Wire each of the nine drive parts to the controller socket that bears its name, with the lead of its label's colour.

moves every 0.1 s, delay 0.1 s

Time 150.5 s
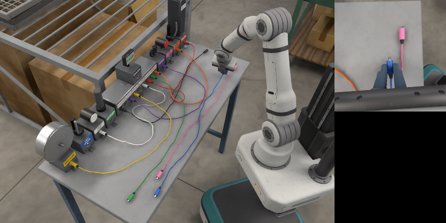C548 R575770563517591538591500458012e591650483

R457470496500484500500
R446479495500483500500
R443484494500483500500
R443487491500482500500
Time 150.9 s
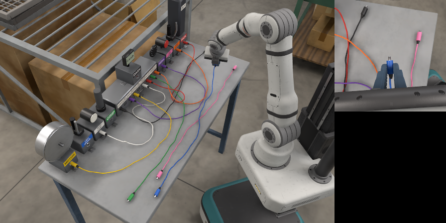C548 R560757561509591541597500477012e590646475

R443489487500482500500
R444492482500481500500
R446495477500481501500
R448499472500481501500
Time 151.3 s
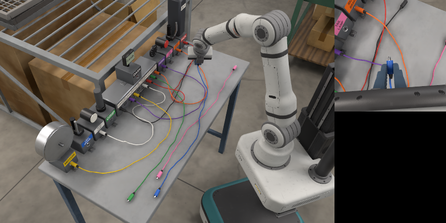C548 R537752556500591542600499503012e585647472

R450501468500482501500
R452503464500482500500
R454505462500482500500
R457507460500482500500
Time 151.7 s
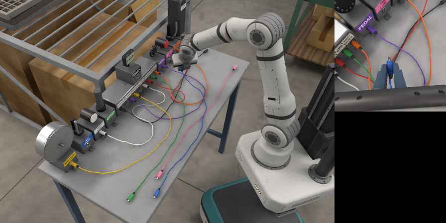C548 R516752543488591541596500528012e579647469

R459508458500482501500
R460509457499482501500
R460509457499483500500
R460509457500483500500
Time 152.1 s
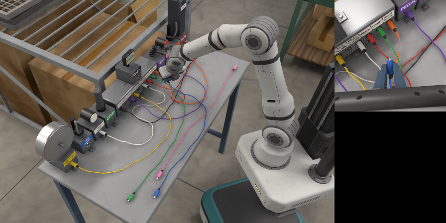C548 R499756527478591536586500552012e574648464

R460509457500483500500
R460509457500482501500
R460509457499482501500
R462510460499483500500
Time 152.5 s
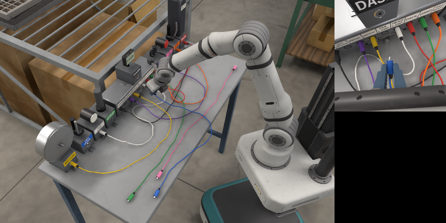C548 R483759509470591530571499571012e567650461

R464510466500485500500
R469514479500489500500
R474515492500492501500
R481515502499495501500
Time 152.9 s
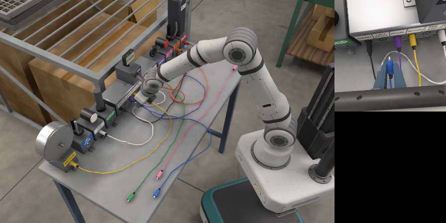C548 R468764495465591523554499584012e558655458

R486512505500497500500
R492507504500498500500
R497503502
hold
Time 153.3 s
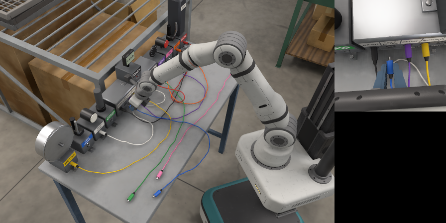C548 R462769496464591521550500587012e552659460

hold
hold
hold
R496499504
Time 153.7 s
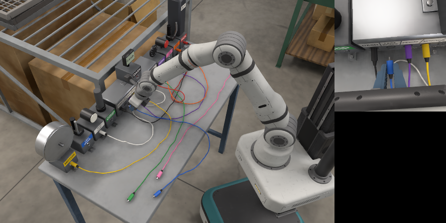C548 R462769497463591521549500587012e552659461

R492500508
R491500509
R492500507
R494500505
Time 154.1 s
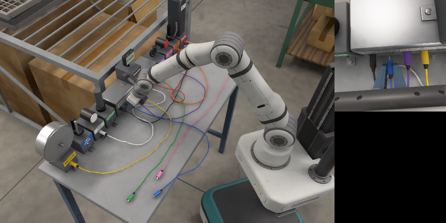C548 R459769499463591521550500587012e551661462

R494500504
R494500504
R493499504
R492499505
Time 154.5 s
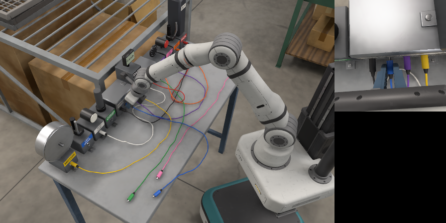C548 R457769501464591520549500587012e549662463

R491500505
R489500506
R488500507
R493500504
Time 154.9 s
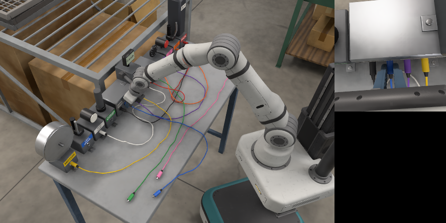C548 R456769501465591520550500587012e548664463

R496500502
R498500501
R500500500
R501500500
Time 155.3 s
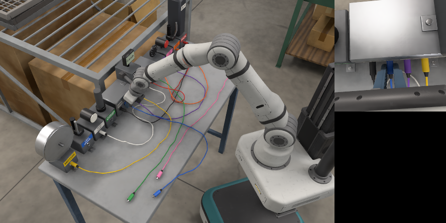C548 R456769501464591521550500587012e548663463

hold
hold
R501500499
R502500499500500500510
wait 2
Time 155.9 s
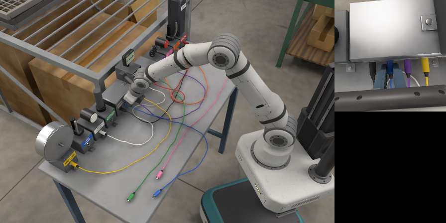C548 R456769501463591521550500587012e548663463

hold
R500498500
R503492498
R506484495500498500500
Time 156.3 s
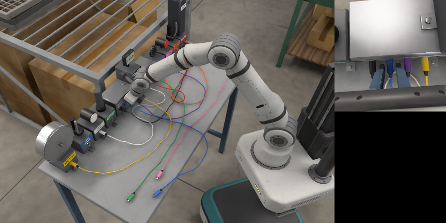C548 R456769501463591521550500587022e549663463

R511477486500494500500
R513474476500489500500
R511481464500485500500
R507490457500483500500
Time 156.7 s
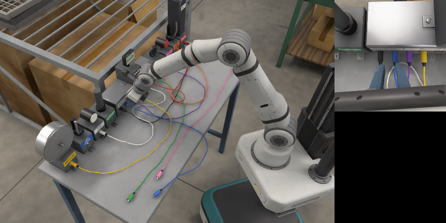C548 R461760494461591517540500592022e555657460

R505497454500482500500
R505497453500481500500
R505497453500481500500
R504498453500481499500
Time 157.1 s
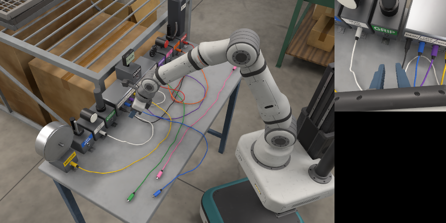C548 R463758475458590507515500599022e561652454

R504499453500481499500
R505499453500481500500
R505499453499482500500
R504499454499482500500
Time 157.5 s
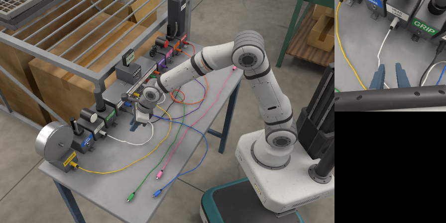C548 R465758456458591496489499599022e563650448

R504501454500481500500
R504502453500481500500
R504502452500481500500
R504502453500481500500
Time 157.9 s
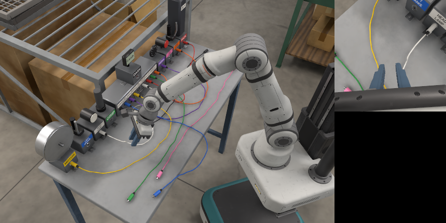C548 R467758437461591485463499593022e564650443

R504503454500481500500
R504504453499481499500
R503505453499482499500
R503504453500482500500
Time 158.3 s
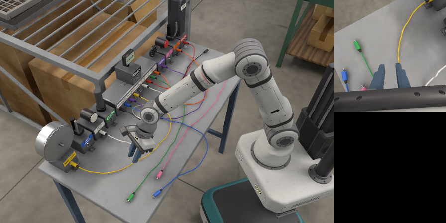C548 R468759418467591475440500580022e562651438

R503504454500481500500
R503506454500481500500
R501510457499482500500
R501514462499484500500
